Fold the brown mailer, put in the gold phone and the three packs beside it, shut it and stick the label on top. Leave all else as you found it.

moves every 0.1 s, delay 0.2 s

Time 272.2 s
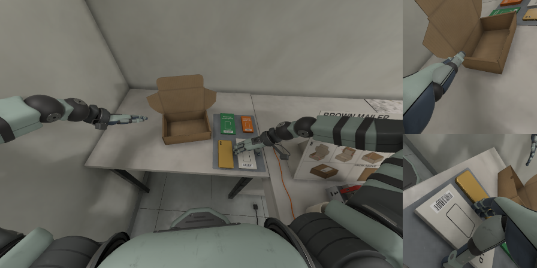C554 R555642324500600500400499506081t513484601i518594601m503595603r490595599e612550281 L429613333523594476454489412024t547413562i522380581m503372586r485379582e388537261 E495554

hold
R501500499
R501499498t500502501m500498501r500499501
R500499499t500506503i500497503m500494503r500496503
R500499499
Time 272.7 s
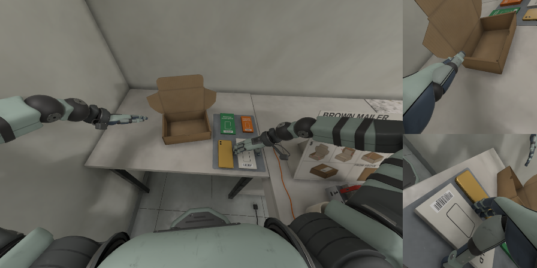C554 R555643324499600501400499506081t513484601i518594601m504595603r490595599e612550281 L429613334523594476454489412024t547413562i522380581m503372586r485379582e388537261 E495554

Rt500506502i500496502m500494502r500494502
Rt500505502i500495502m500493501r500493501
Rm500492501
Rm500493501r500495500
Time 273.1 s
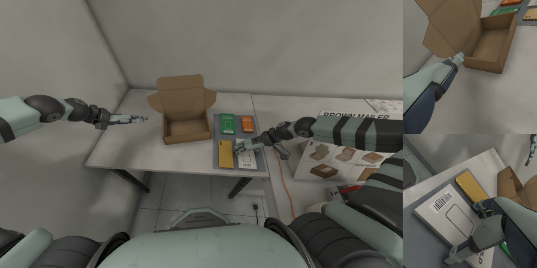C554 R555642324499600501400499506081t513489603i518591603m504594604r490591602e612550281 L429613333523594476454489412024t547413562i522380581m503372586r485379582e388537261 E495554

Rt500503501i500498501m500495501r500496500
Ri500495501r500496500
Ri500493501r500495500
Rt500505501i500495500r500501500
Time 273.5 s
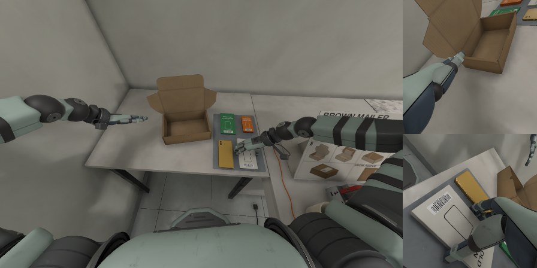C554 R555642324499600501400499506081t513491604i518587605m504591604r490584602e612550281 L429613334523594476454489412024t547413562i522380581m503372586r485379582e388537261 E495554

Rt500501500i500495500m500501500
Rt500507502i500497501m500499500r500499500
Rt500515503i500493502m500496501r500498500
Rt500523503i500489502m500493501r500497500
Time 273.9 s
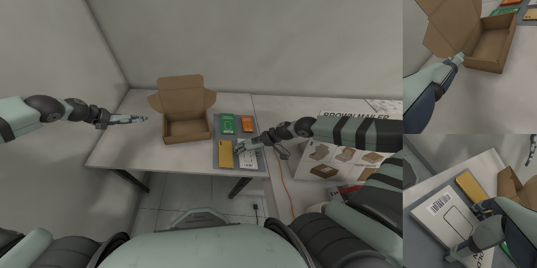C554 R555642324499600501400499506081t513491604i518583605m504591604r490584602e612550281 L429613334523594476454489412024t547413562i522380581m503372586r485379582e388537261 E495554

Rt500521503i500488502r500497500
Rt501521502i500487501m500493501r500496501
Ri499485501m500493502r500495501
Rt501521502
R501498498r500496500
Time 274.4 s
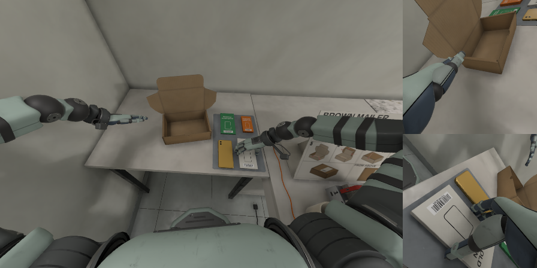C554 R555642324500600500400499506078t513495605i518583605m504589604r490583602e612549281 L429613334523594476454489412024t547413562i522380581m503372586r485379582e388537261 E495554

R501482498
R500463500
R495449504500502500500e501481486
R488447508500505500500t500520502i500485501r500495501e497482491
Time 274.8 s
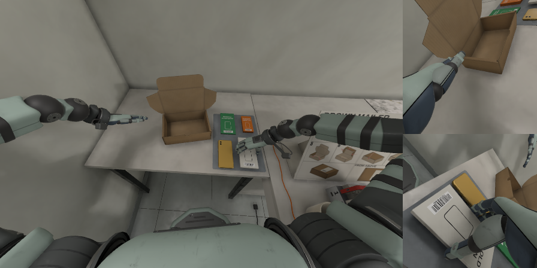C554 R555637324499600500400499506075t513495605i517582605m504584606r489583602e612548279 L429613333523594476454489412024t547413562i522380581m503372586r485379582e388537261 E495554

R476461519500514500500e490485504
R466479529499523499500e482489519
R459492536499527500500
R456496538500528500500
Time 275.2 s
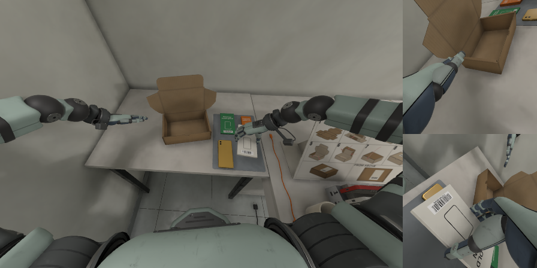C554 R548619331500600500402500521075t513495605i517582605m504584606r489582602e611541276 L429613334523594476454489412024t547413562i522380581m503372586r485379582e388537261 E495554

R454498538501528500500
R453498536501528501500
R450498530501528501500t499520502m500499500r501496500
R446499523501529500500
